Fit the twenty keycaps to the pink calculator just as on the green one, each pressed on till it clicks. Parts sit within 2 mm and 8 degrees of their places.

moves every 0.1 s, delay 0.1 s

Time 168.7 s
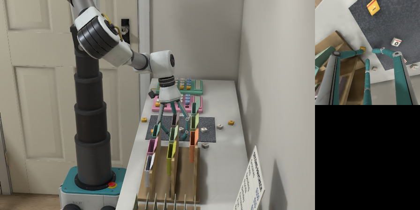C524 R518707633519596482589491544032t500479699i520512700m480512700e456595581

R464502503
R464502503t500492502
R464502503
R464502503t500492502e484494494
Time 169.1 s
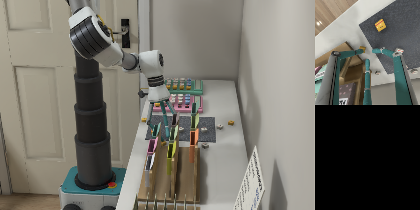C524 R506706633519596482589491544033t500478699i520512700m480512700e449594579

R464502503e483494494
R466502503t500492502
R467503503
R469503502
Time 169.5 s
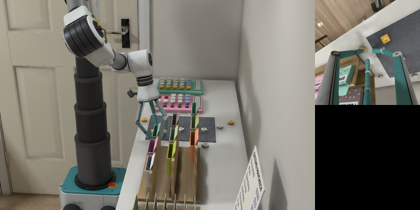C524 R498706634519596482589491544034t500477699i520512700m480512700e446593578

R471503502
R474503502
R478503502
R484502502
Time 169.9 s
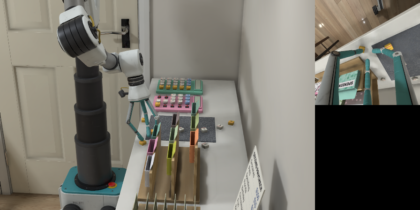C524 R490706635519596482589491544034t500476699i520512700m480512700e442593577

hold
R495498500
R497495500501501500500
R497492500503506500500t500496501
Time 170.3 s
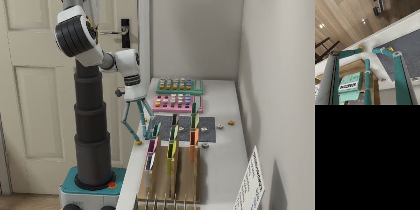C524 R487706635518597482589491544037t500472701i520512700m480512700e440592577

R496490499505513501500t500499500
R494492498509523503500t500504499
R493495496511530504500t500506499
R491497494513533507500t500505499
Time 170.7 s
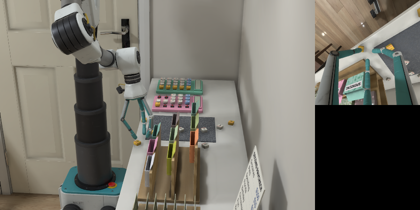C524 R485704634513598486596491525036t500474700i520512700m480512700e437589575

R491498493514531508500
R492500493512524508500
R494503494510517507500
hold
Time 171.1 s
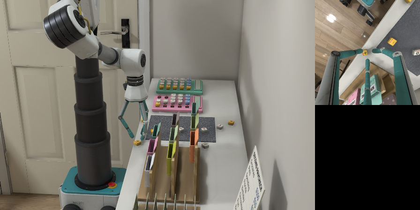C524 R482704633503600496600497498034t500476700i520512700m480512700e434584574

hold
hold
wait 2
R498499499500499500500
R497500498500498500500
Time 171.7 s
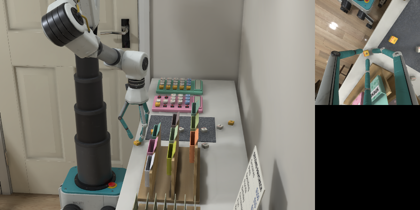C524 R482705632500600500600500492034t500476700i520512700m480512700e433582573

R496501497500497500500
R496503498500496500500
R497504499
R498506500
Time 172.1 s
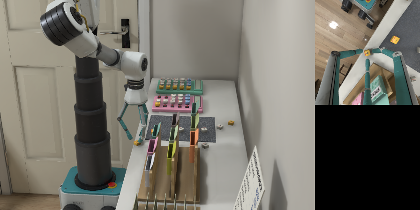C524 R481706631500600500600500495034t500476700i520512700m480512700e432582573

R499508501
R499509501
R499507501
R499505501
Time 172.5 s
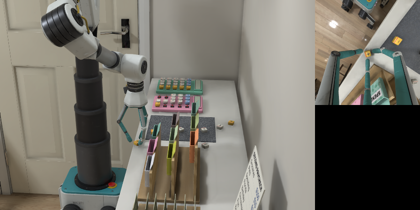C524 R481708631500600500600500496034t500476700i520512700m480512700e433583574

hold
hold
hold
hold
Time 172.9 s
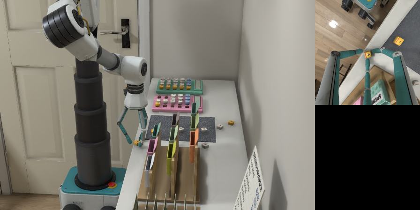C524 R481710631500600500600500496034t500476700i520512700m480512700e433584574

Rt500505500i495497500m505497500
hold
Rt500505500i495497500m505497500
Rt500505500i495497500m505497500
Rt500505500i495497500m505497500
Rt500503499i496498498m504497498
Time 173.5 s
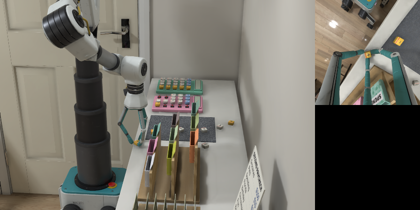C524 R481710631500600500600500496022t500482700i515509700m485509700e433584574

R499498501
R499495501
R500490503500502500500
R503484507500504500500
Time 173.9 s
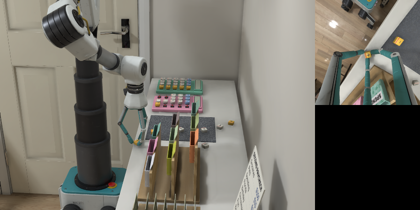C524 R480709631500600501600500496022t500482700i515509699m485509700e433584574

R509480515500511501500
R517479527500519501500e518506503
R525479540500527501500
R532481552499531501500i498497499
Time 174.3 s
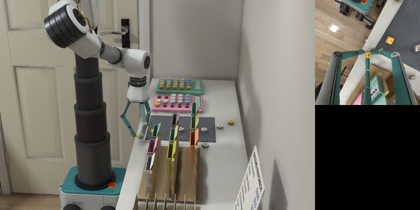C524 R484704636500600501599500483022t500482700i514509699m485509700e435584574

R536482560499532501500
R537483566499529501500
R536485570500526500500e559534531
R533486573500522500500
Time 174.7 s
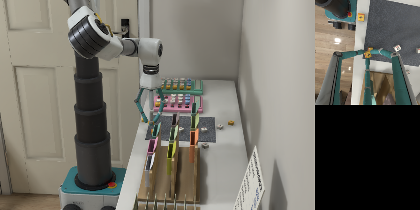C524 R495698654499600500588501452022t500482700i515508699m485509699e450593579

R528489575500519499500
R523492577500516499500
R517496578500515499500i497499499m503498499e551534552
R512499579500514499500
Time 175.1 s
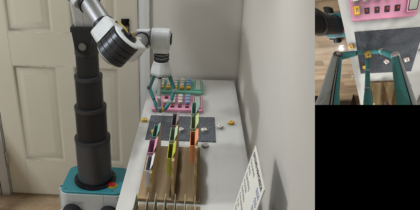C524 R504695677499600500576501435022t500482700i515508699m485509699e469605592

R508501575500512499500
R504504568500510499500
R501506554500508499500
R500509538500506499500
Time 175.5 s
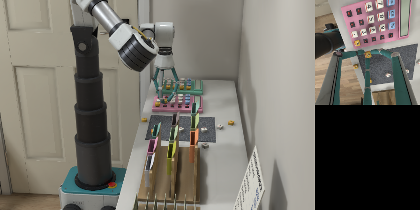C524 R507696700500600500567500426022t500482700i515509699m485509699e483616610

R499510523
R499510511
R499508505
R499505502
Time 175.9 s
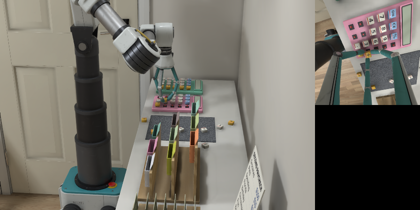C524 R508699707500600500564500423022t500482700i515509699m485509699e486621619

hold
R499501501
hold
hold
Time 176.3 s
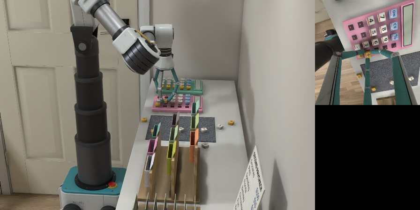C524 R507701707500600500564500423022t500482700i515509699m485509699e486622619

hold
R500501500e502496498
R501503500
R501504500
R500505500
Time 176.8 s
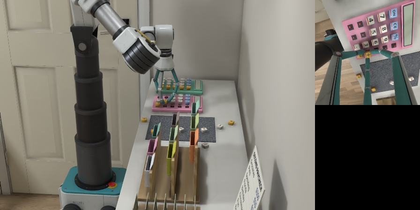C524 R508702707500600500564500423022t500482700i515509699m485509699e486621619

R500504501
R499504501
R499504501
R499504501
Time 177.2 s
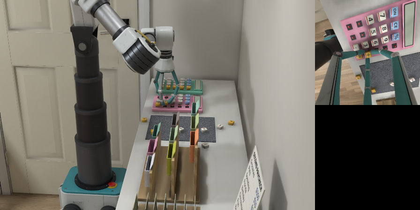C524 R508703707500600500564500423022t500482700i515509699m485509699e486621619

R499503501
hold
hold
hold
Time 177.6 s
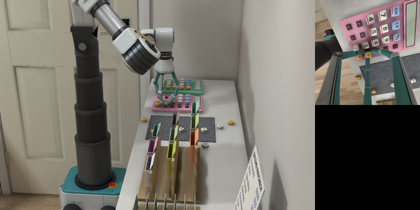C524 R508704707500600500564500423022t500482700i515509699m485509699e486622619

Rm502498499
Rt500501500i499499500m501499500
Rt500499500i501500500m499500500
Rt500498500i501501500m499501500
Rt500498500i502501500m498501500
Rt500498500
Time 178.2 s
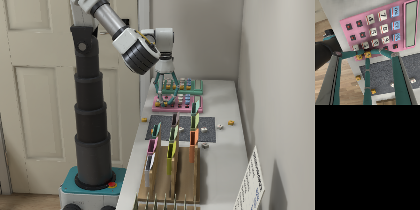C524 R508704707500600500564500423024t500481700i516509699m484509700e486622619

hold
R499496501t500498500
R499492501
R500488500t500498500
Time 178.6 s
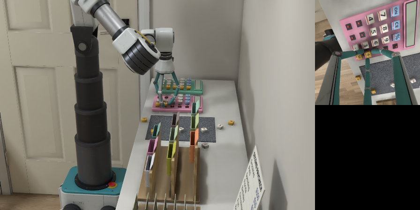C524 R508704707500600500564500423027t500480699i517510699m483510700e486622619

R502487498
R506490494m499500500
R509494490t500501500
R509498490
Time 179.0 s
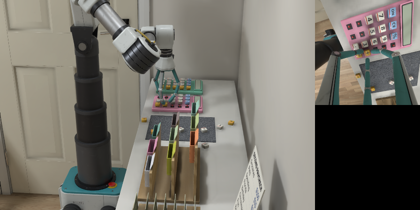C524 R509701706500600500564500423028t500478699i517510700m483510700e486621618

R507502492
R504509496
R502515498
R500519500
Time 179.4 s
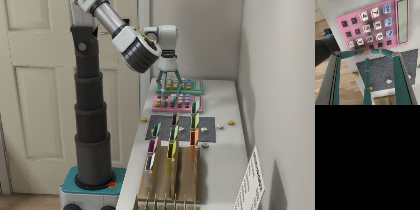C524 R511701703500600500564500423028t500479699i517510700m482510700e485619616

R500521499499500500500
R501520499t500498502
hold
Rt500495505
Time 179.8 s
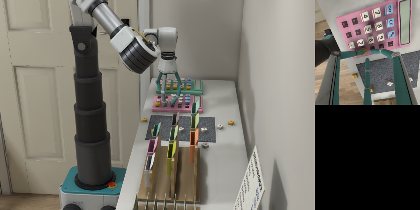C524 R511703704499600502565502424025t500484696i517510700m482510700e485620616

Rt500493506
Rt500492506
Rt500491507
R502517496t500487506i503502500m498502500
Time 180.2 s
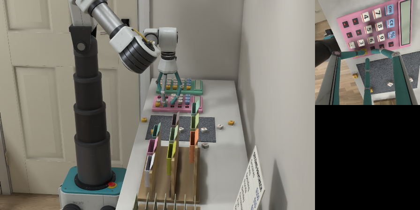C524 R511703704499600503565503424025t500484697i517510700m482510700e485620616

R502510497e500500500
R501501496t500486505m498501500
R498489489t500487505
R493480480498500499500t500488504
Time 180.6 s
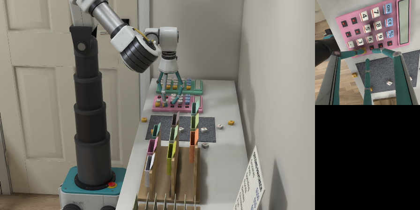C524 R512702703499600501564502423034t500476701i520512700m480512700e485619615

R486477462498498499500
R481478446t500503498
R477486431499497499500t500507497e456467439
R475494424500497500500t500507497e447463437
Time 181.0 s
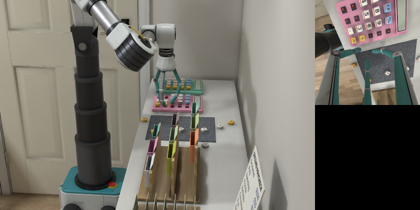C524 R508696691500600500565500424037t500471702i520512700m480512700e481615607

R475501421500497500500e441461440
R475507423500497500500e438462448
R477512430e443465458
R480516440499497500500
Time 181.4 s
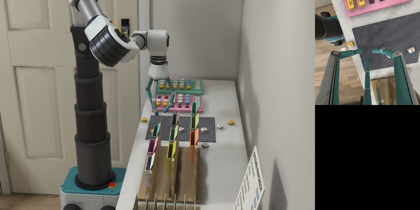C524 R500697666500600501568500427034t500476699i520512700m480512700e464604588

R486518458
R491518474
R496515488
R498510495
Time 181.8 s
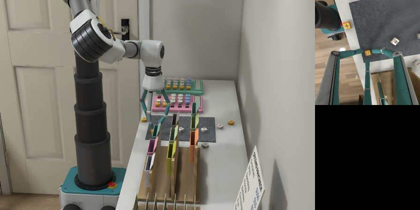C524 R496702653500600500570500428034t500476699i520512700m480512700e452597581

R499505499500500500500
hold
R499500501
hold
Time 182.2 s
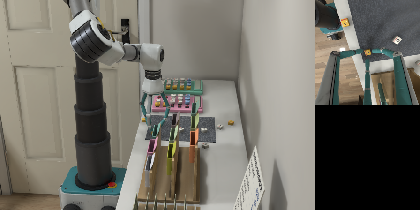C524 R496704652500600500570500428034t500476699i520512700m480512700e451597581

hold
R499501501500498500500
R499503501500497500500
R499507501500497500500
R499509501
R499510501
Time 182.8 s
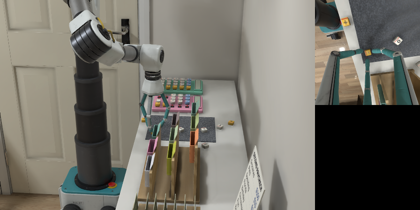C524 R496705652500600500571500430034t500476699i520512700m480512700e451598581

R499508502
R499506502
hold
hold
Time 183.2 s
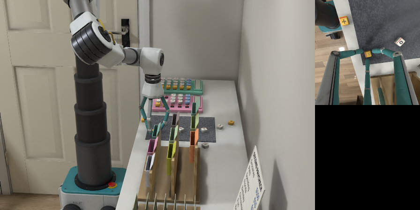C524 R496708652500600500572500430034t500476699i520512700m480512700e451599581

hold
hold
Rt500505500i496497500m505497500
R500499501
Rt500505500i496497500m505497500
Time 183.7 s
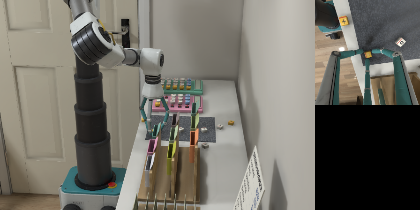C524 R496709652500600500572500430028t500479699i518510700m482510700e451599582

Rt500505500i495498500m505497500
Rt500505500i495498500m505497500
Rt500502499i497498499m504498498
R499498501i497497498
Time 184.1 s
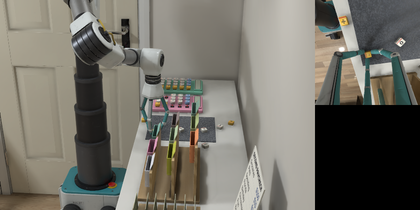C524 R496709652500600500572500430022t500483700i515509700m485508701e451599582

R499496501
R500490503t500503499
R502483506i497499499
R508478516
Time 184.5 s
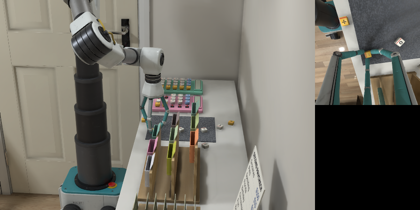C524 R496707652500600500572500430022t500482699i516509699m486508699e451599581

R516476529500501500500
R524476544500502500500e536512519
R531476556499503500500e548518528
R533479565499504500500e556521538
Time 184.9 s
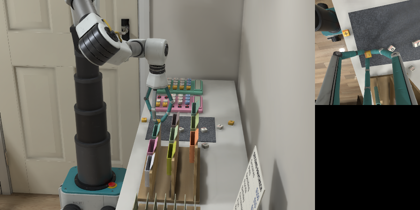C524 R501701661500600501571500429022t500482699i516509699m486508699e457601584

R531483572500504500500e557524545
R527488576500504500500e555525551
R522493577500504500500i497497499e550526555
R517498574500504500500e543525556
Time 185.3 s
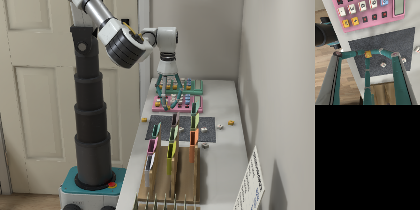C524 R511696683500600500568500426022t500482699i516509699m486508699e475608597

R512503567500504500500e534522552
R507507554
R504510538500502499500
R501512522
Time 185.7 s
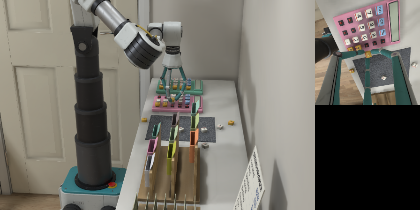C524 R516697703499600500565500424022t500482699i516509699m486509699e488616615

R500511511
R499508504m502498500
hold
R499502501
